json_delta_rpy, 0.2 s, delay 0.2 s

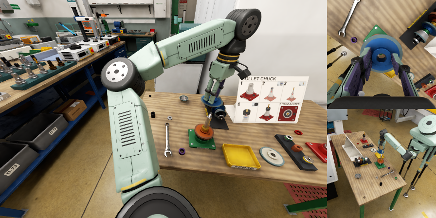R 603 -270 286, 1 0 -100, 48 -88 0, 42. Base. Head -7 41. Camera 240 -10 555, 75 -9 -66, -12 -99 0

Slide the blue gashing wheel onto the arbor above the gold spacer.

{"arm": {"position": {"x": -2.9, "y": -0.8, "z": -18.1}, "grip": 0.31}}
